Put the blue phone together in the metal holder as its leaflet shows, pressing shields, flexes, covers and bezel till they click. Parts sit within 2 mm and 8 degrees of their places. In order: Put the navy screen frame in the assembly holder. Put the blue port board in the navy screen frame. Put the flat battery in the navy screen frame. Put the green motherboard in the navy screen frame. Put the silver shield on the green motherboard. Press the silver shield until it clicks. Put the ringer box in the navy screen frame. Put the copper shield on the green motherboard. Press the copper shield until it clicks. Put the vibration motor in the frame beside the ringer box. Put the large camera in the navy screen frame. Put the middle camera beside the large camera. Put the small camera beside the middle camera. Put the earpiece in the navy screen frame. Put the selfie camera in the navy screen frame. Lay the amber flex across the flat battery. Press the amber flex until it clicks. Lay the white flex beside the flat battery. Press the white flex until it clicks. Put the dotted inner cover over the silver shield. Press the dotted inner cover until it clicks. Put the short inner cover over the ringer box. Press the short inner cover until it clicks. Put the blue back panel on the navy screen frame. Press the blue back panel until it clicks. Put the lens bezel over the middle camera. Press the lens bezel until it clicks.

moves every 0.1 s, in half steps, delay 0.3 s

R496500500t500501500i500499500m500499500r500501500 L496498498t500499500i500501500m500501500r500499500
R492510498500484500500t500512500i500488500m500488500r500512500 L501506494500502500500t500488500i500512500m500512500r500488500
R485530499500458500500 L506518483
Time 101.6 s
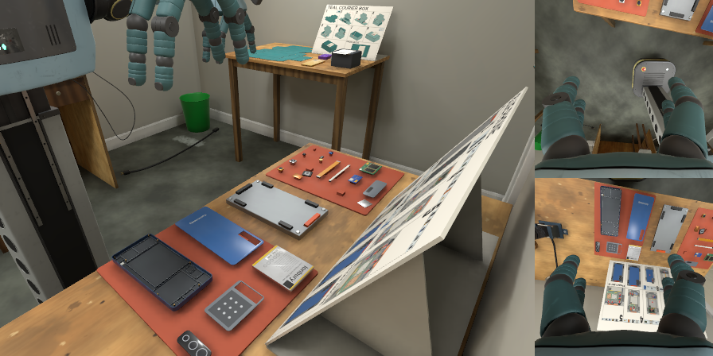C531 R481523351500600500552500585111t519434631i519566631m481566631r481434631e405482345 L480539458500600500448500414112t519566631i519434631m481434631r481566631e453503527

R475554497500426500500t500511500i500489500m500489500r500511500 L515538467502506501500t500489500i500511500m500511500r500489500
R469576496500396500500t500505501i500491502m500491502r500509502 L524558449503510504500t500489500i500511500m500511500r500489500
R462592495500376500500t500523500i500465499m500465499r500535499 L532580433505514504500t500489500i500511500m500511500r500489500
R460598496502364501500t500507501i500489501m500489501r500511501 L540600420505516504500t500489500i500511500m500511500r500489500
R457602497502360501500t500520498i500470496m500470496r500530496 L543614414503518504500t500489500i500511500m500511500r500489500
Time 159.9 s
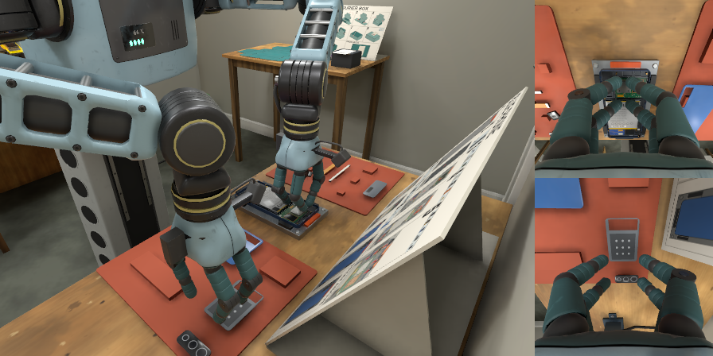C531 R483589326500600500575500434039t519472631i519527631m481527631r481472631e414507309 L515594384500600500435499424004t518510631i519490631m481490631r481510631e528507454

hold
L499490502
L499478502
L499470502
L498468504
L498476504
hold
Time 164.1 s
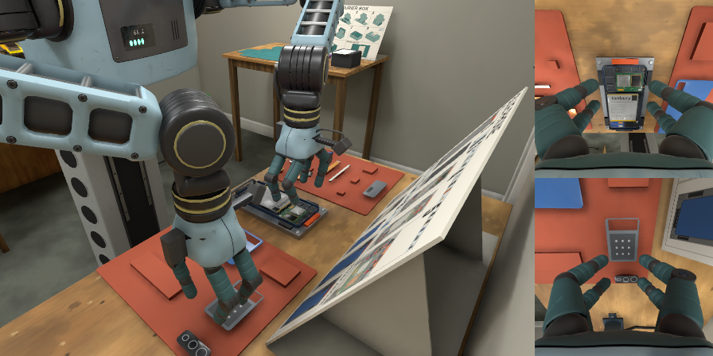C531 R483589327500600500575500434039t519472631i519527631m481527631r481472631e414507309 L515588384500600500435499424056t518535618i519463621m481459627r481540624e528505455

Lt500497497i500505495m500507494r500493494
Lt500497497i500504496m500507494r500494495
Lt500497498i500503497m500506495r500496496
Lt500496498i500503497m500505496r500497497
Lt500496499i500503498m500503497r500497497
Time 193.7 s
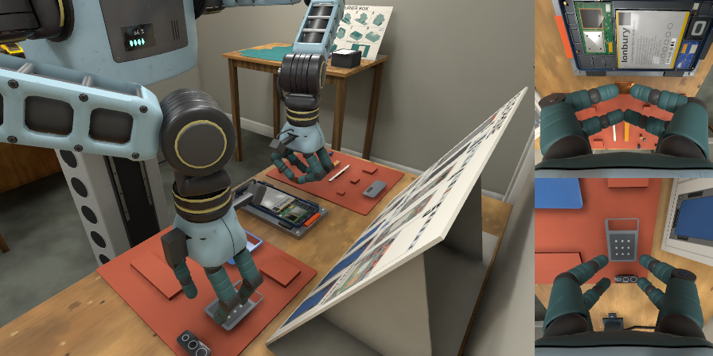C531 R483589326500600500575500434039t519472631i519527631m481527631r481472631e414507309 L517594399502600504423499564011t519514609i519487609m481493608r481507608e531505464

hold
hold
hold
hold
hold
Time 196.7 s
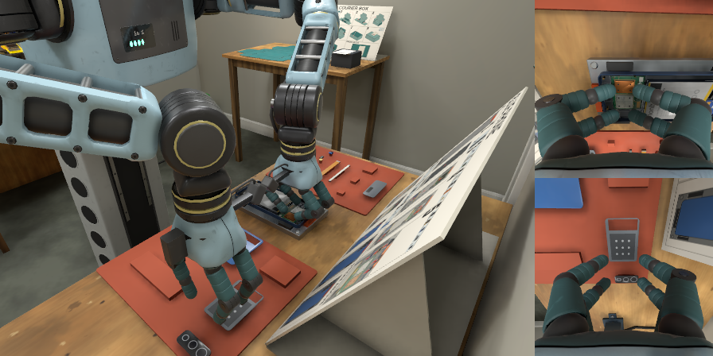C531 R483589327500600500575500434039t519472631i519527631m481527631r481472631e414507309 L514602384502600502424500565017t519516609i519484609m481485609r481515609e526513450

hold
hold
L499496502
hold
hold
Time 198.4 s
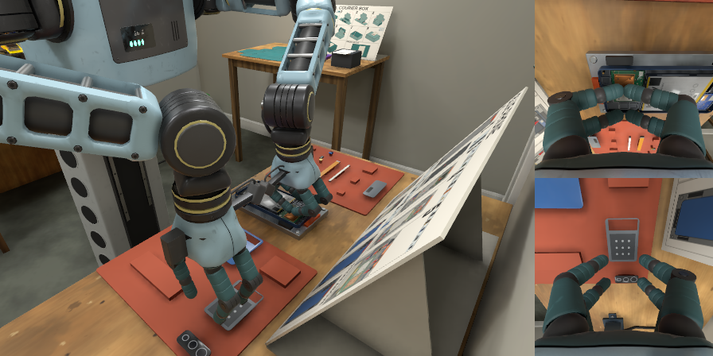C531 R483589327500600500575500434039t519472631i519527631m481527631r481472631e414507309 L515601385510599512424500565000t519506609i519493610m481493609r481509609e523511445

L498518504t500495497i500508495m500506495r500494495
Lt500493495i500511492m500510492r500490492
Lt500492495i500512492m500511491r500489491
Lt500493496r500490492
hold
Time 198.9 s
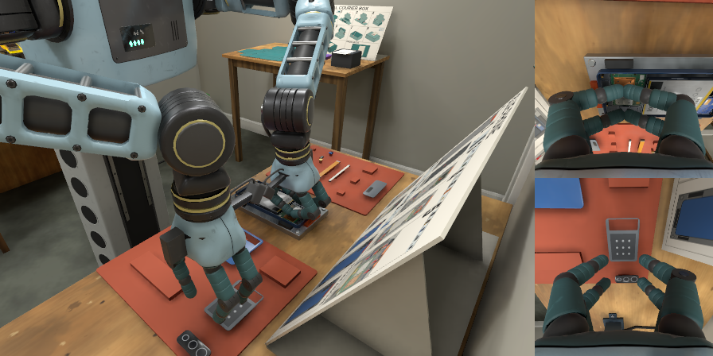C531 R483589327500600500575500434039t519472631i519527631m481527631r481472631e414507309 L515602384510599511424501565000t519504608i519494608m481495608r481507608e523512445

hold
hold
hold
hold
hold
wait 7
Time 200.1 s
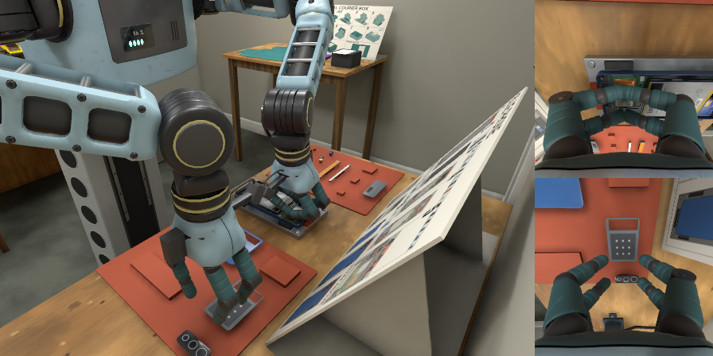C531 R483589327500600500575500434039t519472631i519527631m481527631r481472631e414507309 L515602384510599511424501565000t519504607i519494607m481496608r481506608e523512445

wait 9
L500490504t500494497i500510494m500509493r500491493
L503468508503494499500t500499500i500505498m500503497r500496497
L509452528500468500500t500505501i500498501m500496500r500502500
L514442555497436501500t500507501i500495501m500494501r500505501
L521452583497402501500t500505501
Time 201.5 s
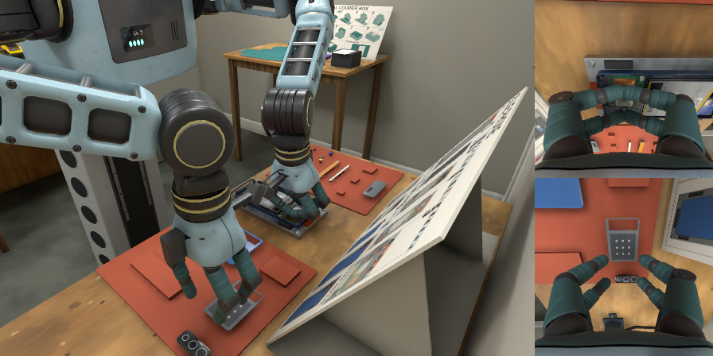C531 R483589327500600500575500434039t519472631i519527631m481527631r481472631e414507309 L515602384510599511424500565000t519504608i519494608m481496608r481506608e523512445

L526468603496378503500e540466598
L530482614495362502500m500498500
L530488618495356502500m500499500
L529494620494354499500
L528498622495354497500
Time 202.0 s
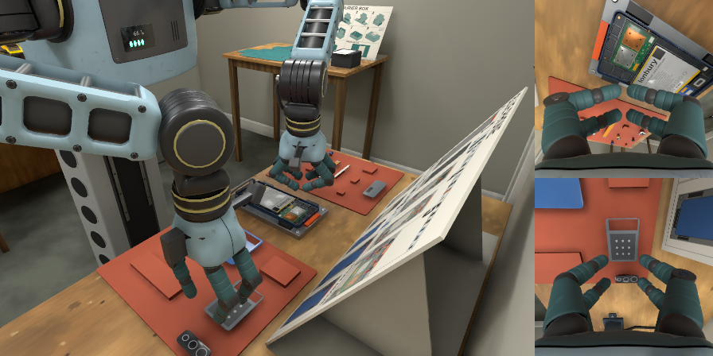C531 R483589327500600500575500434039t519472631i519527631m481527631r481472631e414507309 L519593399502599512400501508005t519511609i519489609m481490609r481511609e530504460

L528502622495354497500
L527506621497354496500e493492632
L528510619497354496500e481510637
L526514614498360495500e472520633
L519526591500386496500e474532601
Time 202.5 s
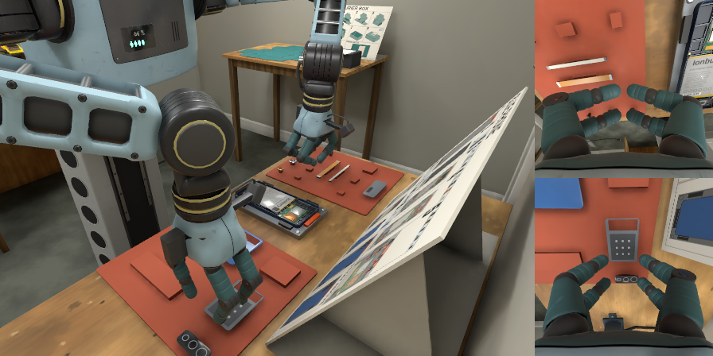C531 R483589327500600500575500434039t519472631i519527631m481527631r481472631e414507309 L524592420494600505431500427006t519511609i519489609m481489609r481511609e533502482

L512532563501422498500e481530564
L508528535501456498500e490522531
L503518517e495516515
hold
hold
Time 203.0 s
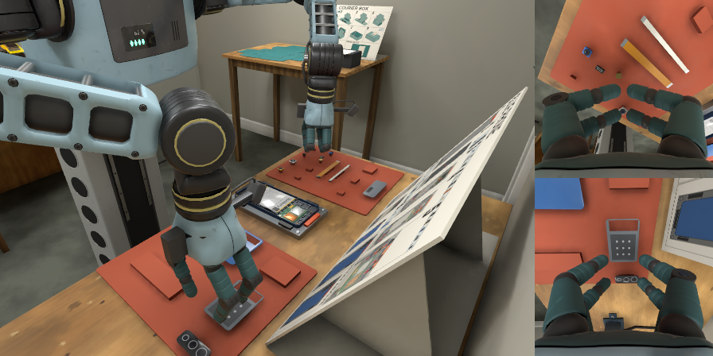C531 R483589327500600500575500434039t519472631i519527631m481527631r481472631e414507309 L529597439495600499505500400006t519511609i519489609m481489609r481511609e529506507

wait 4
L498500499
hold
hold
L498498499
hold
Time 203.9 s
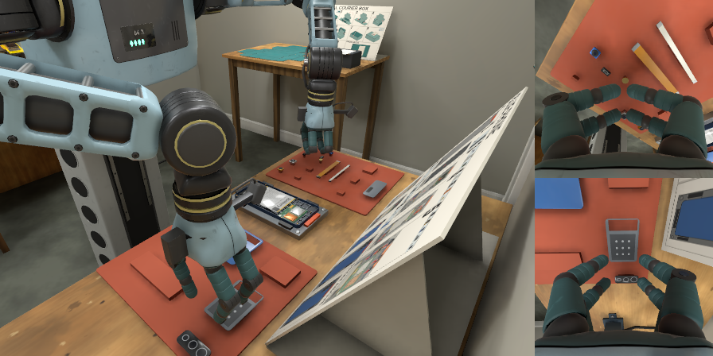C531 R483589327500600500575500434039t519472631i519527631m481527631r481472631e414507309 L529598439495600499509500400006t519511609i519489609m481489609r481511609e528507507

hold
L497510501
L496522500501500498500
L496530500
L496532498
L498522499
hold
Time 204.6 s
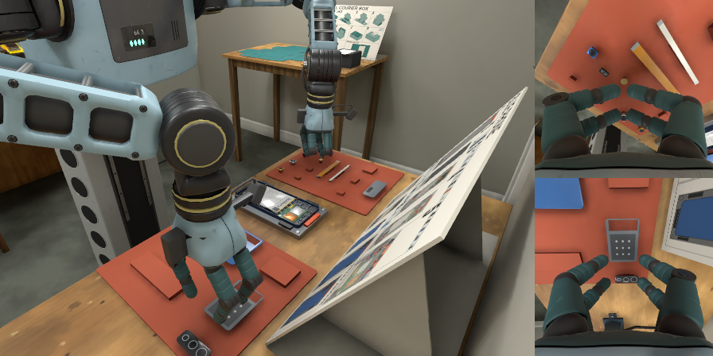C531 R483589327500600500575500434039t519472631i519527631m481527631r481472631e414507309 L529600439496600500509500400006t519511609i519489609m481489609r481511609e529508507

hold
hold
hold
Lt500495500i500505500m500505500r500495500
L499500502
Lt500495500i500505500m500505500r500495500
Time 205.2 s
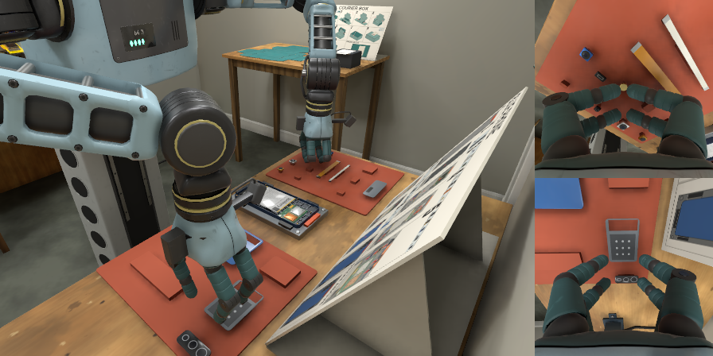C531 R483589327500600500575500434039t519472631i519527631m481527631r481472631e414507309 L529604439496600500509500400006t519511609i519489609m481489609r481511609e529510505

Lt500500499i500501500m500500499r500500499
Lt500499498i500503497m500502498r500498498
Lt500498498
L497496501m500503498r500497498
L497488501i500503498
L498482499
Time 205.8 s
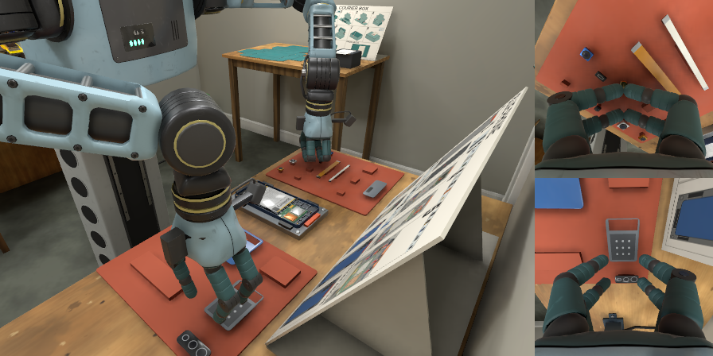C531 R483589327500600500575500434039t519472631i519527631m481527631r481472631e414507309 L529604439496600500509500400000t519508609i519492609m481493608r481507608e529510505

L498478499
L499480502
L499486502
hold
hold
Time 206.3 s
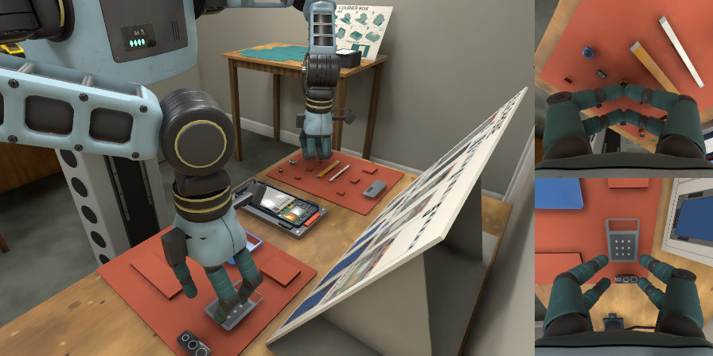C531 R483589327500600500575500434039t519472631i519527631m481527631r481472631e414507309 L529601439496600500509500400000t519507609i519492609m481494608r481507608e529509506

hold
L496482498500502500500
L492466494500510500500
L478462481501540498500
L462468464501574498500e514480462
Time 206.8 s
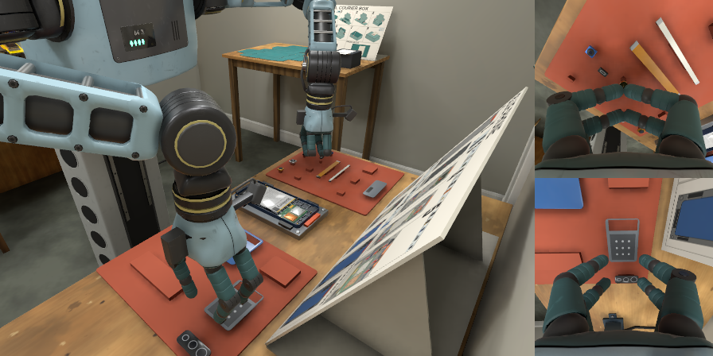C531 R483589327500600500575500434039t519472631i519527631m481527631r481472631e414507309 L529600439496600500509500400000t519507609i519492609m481494608r481507608e529508506

L448478451500600500500e519480441
L442486444500612500500
L441490443500616500500
L439492442500618500500
L439492442499618502500
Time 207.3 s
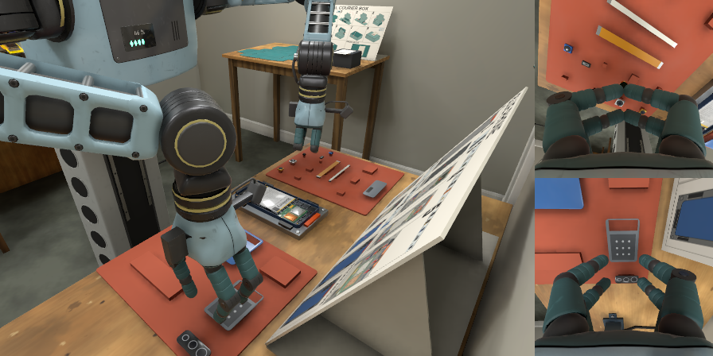C531 R483589327500600500575500434039t519472631i519527631m481527631r481472631e414507309 L522594432497600502463501407000t519507609i519492609m481494608r481507608e531505499

L437494441499618502500e508494418
L439498442499618502500e504494413
L438500444497618501500
L438502444497618501500
L438504444497618501500
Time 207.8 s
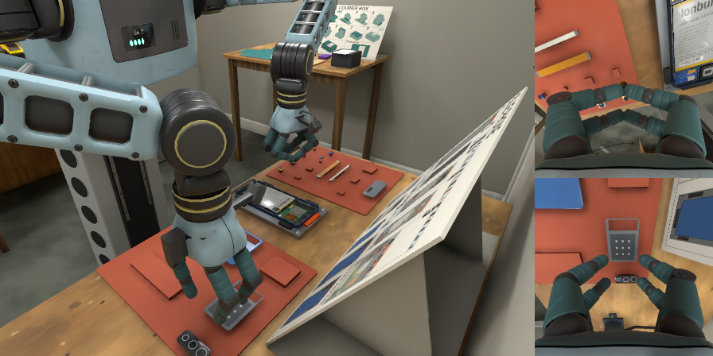C531 R483589327500600500575500434039t519472631i519527631m481527631r481472631e414507309 L510593420499600504407501463000t519507609i519492609m481494608r481507608e533504483

L439506442500618500500
L439508442500618500500
L439510442500618500500
L443514447499612502500
L456528462497584501500e481514442
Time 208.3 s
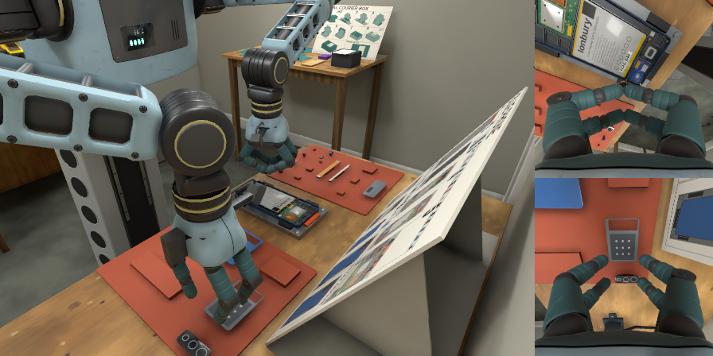C531 R483589327500600500575500434039t519472631i519527631m481527631r481472631e414507309 L498594408502600503409500541000t519507609i519492609m481494608r481507608e532504466

L473538478497550501500
L486532491
hold
L497508501
hold
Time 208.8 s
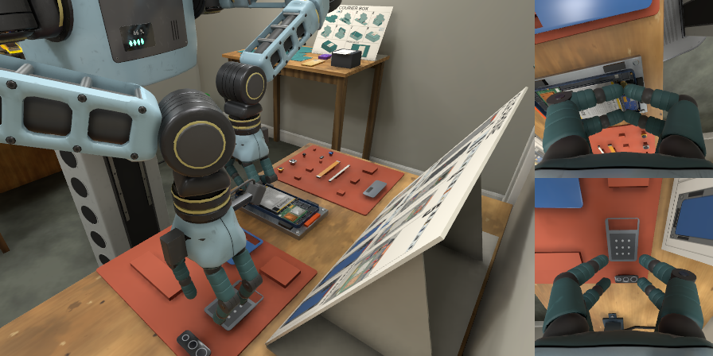C531 R483589326500600500575500434039t519472631i519527631m481527631r481472631e414507309 L491598401503600502441500581000t519507609i519492609m481494608r481507608e528506455

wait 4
L501498503
hold
hold
L500504504
L500508504503502499500
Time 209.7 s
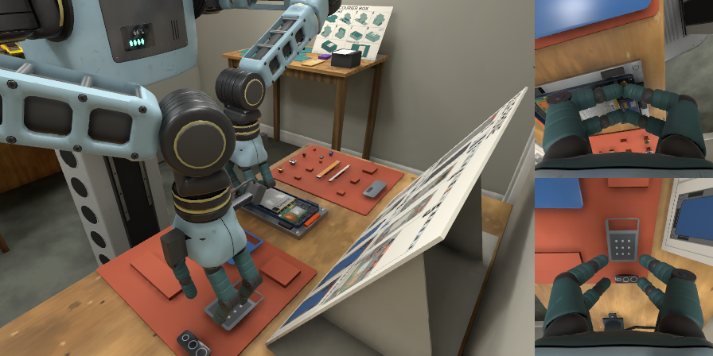C531 R483589327500600500575500434039t519472631i519527631m481527631r481472631e414507309 L491600401503600501442500582000t519507609i519492609m481494608r481507608e528508454

L500512504
L498512504
L498508504500500500500
hold
hold
hold
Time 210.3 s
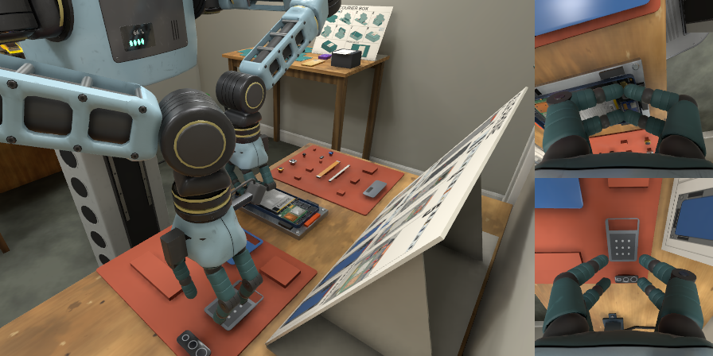C531 R483589327500600500575500434039t519472631i519527631m481527631r481472631e414507309 L491602401503600503443500582000t519507609i519492609m481494608r481507608e528509454

hold
hold
L499498502
hold
L499498502498498499500
L499500502
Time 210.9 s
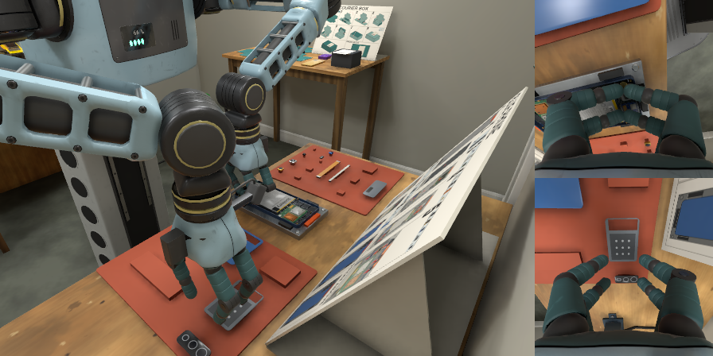C531 R483589327500600500575500434039t519472631i519527631m481527631r481472631e414507309 L491602401503600502443500582000t519507609i519492609m481494608r481507608e528509454

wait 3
L499498502500502500500
hold
hold
L498500504
hold
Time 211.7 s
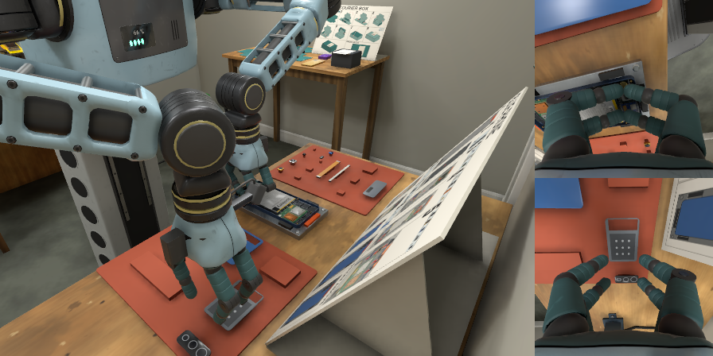C531 R483589327500600500575500434039t519472631i519527631m481527631r481472631e414507309 L491602401503600502442500582000t519507609i519492609m481494608r481507608e528509454

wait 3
Lm500501499r500499499
Lt500499500i500501500
Lt500501500i500499500m500499500r500501500
Lt500503500i500497500m500497500r500503500
hold
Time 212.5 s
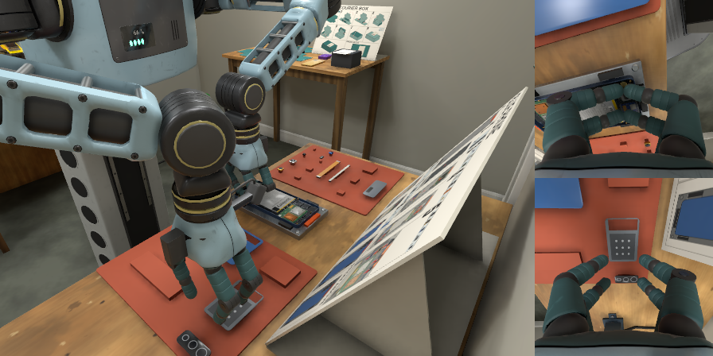C531 R483589327500600500575500434039t519472631i519527631m481527631r481472631e414507309 L491602401503600502443500582000t519507609i519492609m481494608r481507608e528509454

L499500502i500498500
L499498502t500502501
L498490504t500503501
L498480504
L498472504
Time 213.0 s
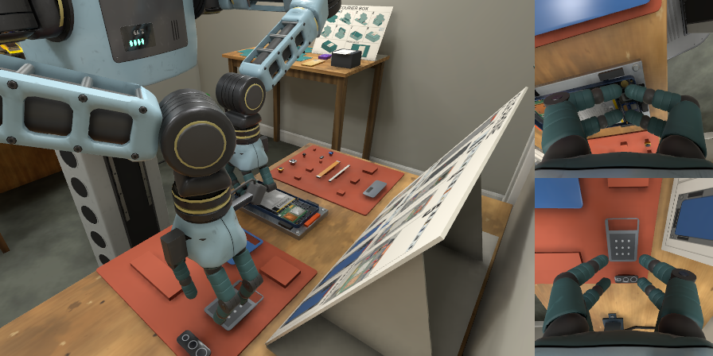C531 R483589326500600500575500434039t519472631i519527631m481527631r481472631e414507309 L491602401503600502443500582002t519509608i519490608m481491608r481509608e528509454

L501470503m500499500r500501500
L500478500t500499500m500499501
Lr500501501
L499494502
hold
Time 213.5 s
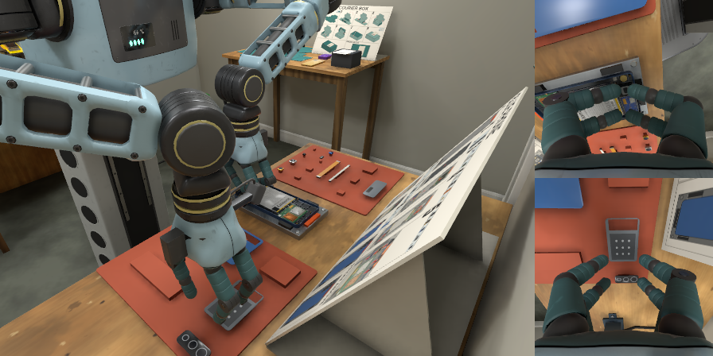C531 R483589327500600500575500434039t519472631i519527631m481527631r481472631e414507309 L491598401503600502443500582006t519511609i519489609m481490608r481510608e528507455

hold
hold
L503486508t500503500i500497500m500497500r500503500
L509474518500498500500
L529470542500492500500m500497500
L548474571500486500500
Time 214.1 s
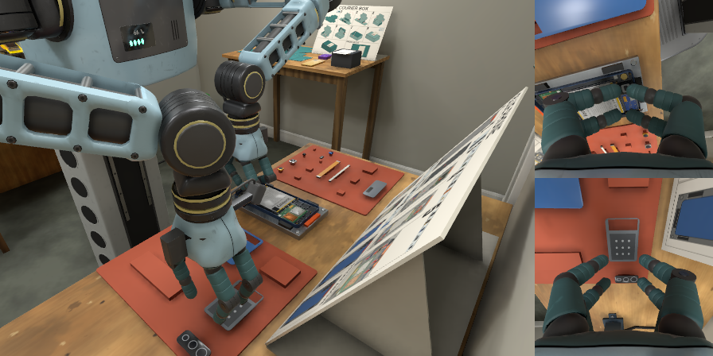C531 R483589327500600500575500434039t519472631i519527631m481527631r481472631e414507309 L491597401503600502443500582006t519511609i519489609m481489609r481511609e528506455

L569482601502480501500
L584490622502478501500
L590498633502476501500e510478657
L591506636502474501500e496496671
L585512629500476500500e480528672
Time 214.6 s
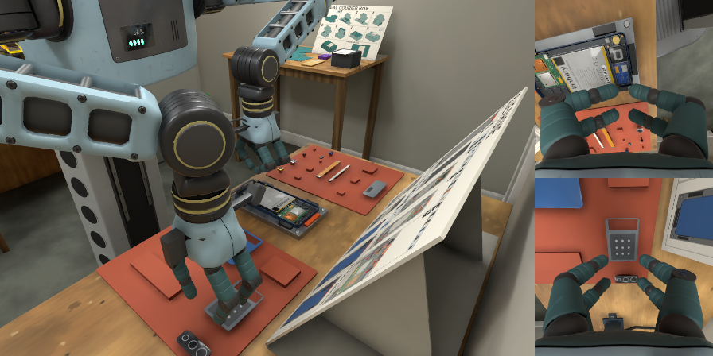C531 R483589327500600500575500434039t519472631i519527631m481527631r481472631e414507309 L501592415503600502436500577011t519513609i519486609m481486609r481514609e533501472

L576518616502478501500e471542654
L556526586503484499500e472550615
L535534557503490499500e481546568
L519528531e486532533
hold
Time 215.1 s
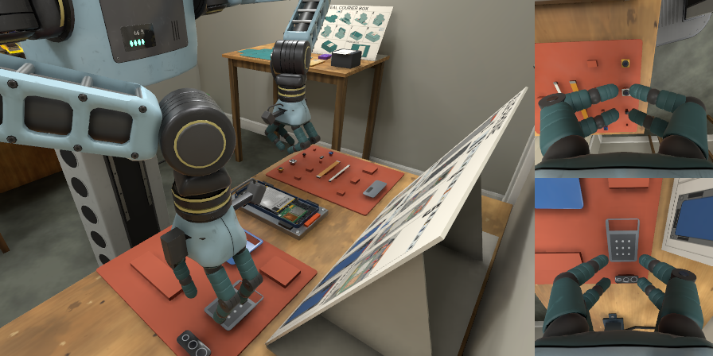C531 R483589327500600500575500434039t519472631i519527631m481527631r481472631e414507309 L517595438501600502425499566011t519513609i519486609m481486609r481514609e530505504

hold
hold
hold
hold
hold
